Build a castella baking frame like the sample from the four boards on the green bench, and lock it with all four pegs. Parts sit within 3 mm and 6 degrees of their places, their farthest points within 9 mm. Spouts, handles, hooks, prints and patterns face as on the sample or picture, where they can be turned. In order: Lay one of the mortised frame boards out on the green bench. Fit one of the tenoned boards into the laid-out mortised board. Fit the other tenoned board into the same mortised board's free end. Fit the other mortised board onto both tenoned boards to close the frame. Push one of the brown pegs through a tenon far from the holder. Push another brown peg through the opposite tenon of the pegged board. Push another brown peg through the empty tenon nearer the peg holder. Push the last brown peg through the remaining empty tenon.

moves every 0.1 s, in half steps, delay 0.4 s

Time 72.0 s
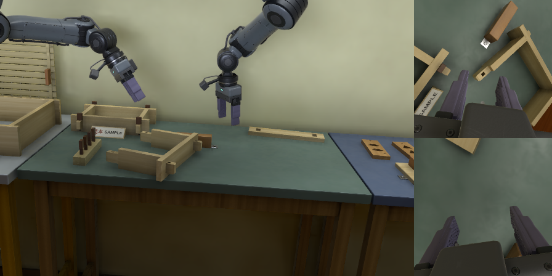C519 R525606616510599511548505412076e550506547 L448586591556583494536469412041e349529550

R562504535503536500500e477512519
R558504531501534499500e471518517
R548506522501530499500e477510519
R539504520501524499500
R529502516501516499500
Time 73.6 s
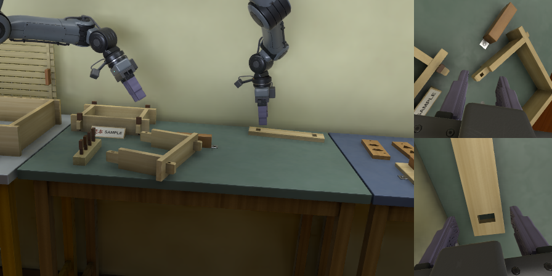C519 R556609633514599505486507401076e542507560 L448585591556582493537468413041e350529550

R501534499
R499526501
R500518500
R500508500
hold
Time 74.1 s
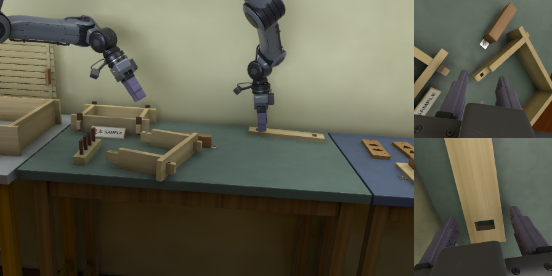C519 R556616633515599505486507401076e538509563 L448585591556582493537468413041e350529550

hold
hold
R500500500500500500460
R500500500500500500460
R500500500500500500460
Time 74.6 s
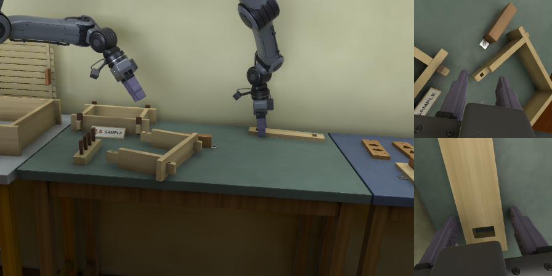C519 R556620633516599505486508401076e535509566 L448585591556582493537468413041e350529550

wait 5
R500500500500500500460
R500500500500500500460
R500500500500500500490
R500500500500500500490
R500496500500500500490
R500486500 L504498501499498499500
R499474499 L509494502497496497500
R496464496501498499500 L513490501496496499500
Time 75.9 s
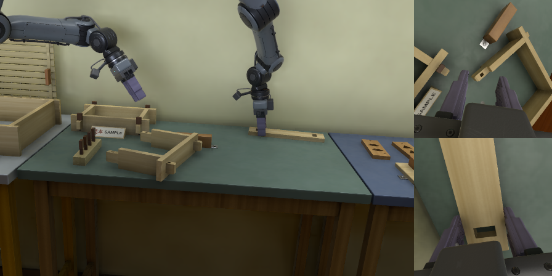C519 R556620633516599505486508401059e535509566 L448585591556582493537468413041e350529550

R485456489506492500500 L516488501493494499500
R471452481509486502500 L519484503491490498500
R459456471511482502500e537506418 L523482505491488498500
R446464464517476502500 L523482505491488498500
R436472460519472503500 L524482503490490496500
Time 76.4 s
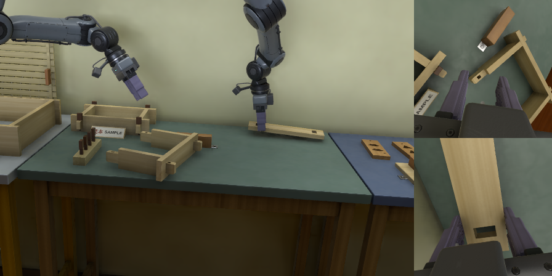C519 R555614632516599507487509401058e539509561 L450584592557582493539465415041e351529551

R430474458520470505500 L524480503490490496500
R426474457523468505500 L524480506491488498500
R424476452523468505500 L524480503490488496500
R427476452523468505500 L524482503490488496500
R427476455523468505500 L524482506491488498500
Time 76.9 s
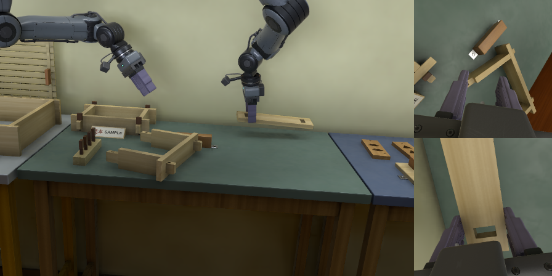C519 R541604623510597523508523403058e550509539 L456579593560579491546456423041e356530552

R427476455521470503500e522464458 L523482505491490498500
R426476454521470503500 L523480505490490496500
R426474454523468505500 L523480505490488496500
R426474451523468505500 L524482503489488498500
R427474449521470503500 L524482503489490498500
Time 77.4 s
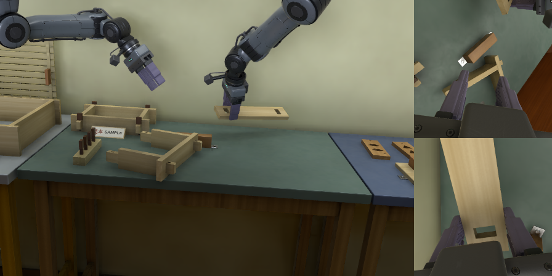C519 R523597611497591542532541415058e559500520 L462574594563577492553449432041e362531552

R427474452521470503500 L522482506491490498500
R427476452523470505500 L520484505493490496500
R426476451523468505500 L517486502494492497500
R426474451521468503500 L513490501496494499500
R428474451521470503500 L509492502496496499500
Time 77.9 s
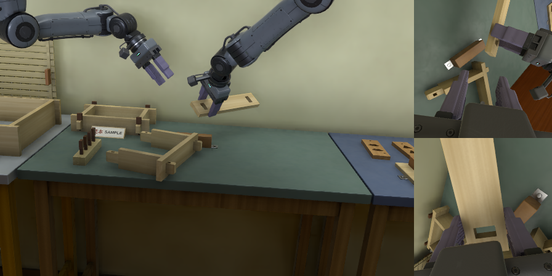C519 R503590597479580556553558438058e562493511 L469569595566574490557441443041e368530553

R434478453519474503500 L504496501
R445482463516478504500
R459484473513482504500
R472488480509488502500
R484494488504494501500 L500500500500498500500
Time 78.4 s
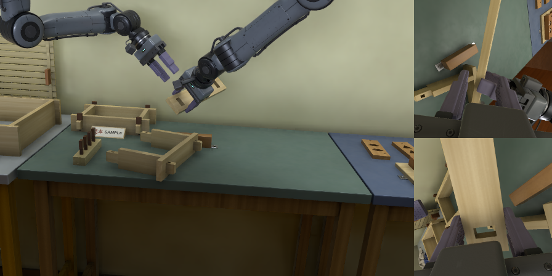C519 R481583582456565562565571472058e561492504 L473566596569572491560437451041e371530553

hold
hold
R501500501501500499500
hold
hold
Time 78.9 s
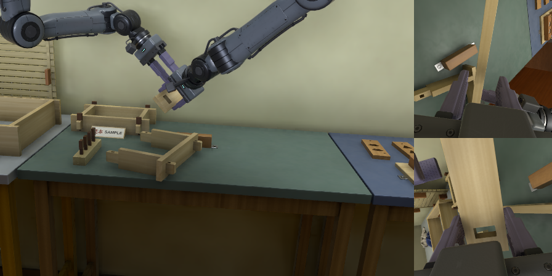C519 R472580576448559562566574486058e560493502 L473566596569572491560437451041e371530553

L504506501499500499500
L507512501497500497500
L514520499496498496500
L521526498496498496500
L525528496497500497500
L524526498497500497500
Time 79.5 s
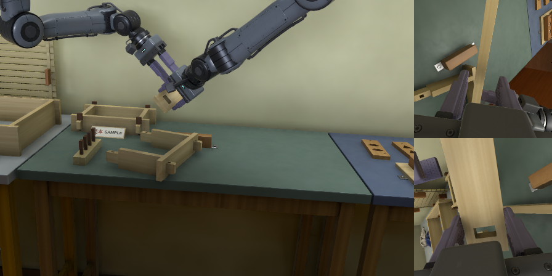C519 R472580577448559562566574486058e560493502 L473566596569572491560436451041e371530553

L518520498
L513512498
hold
hold
hold
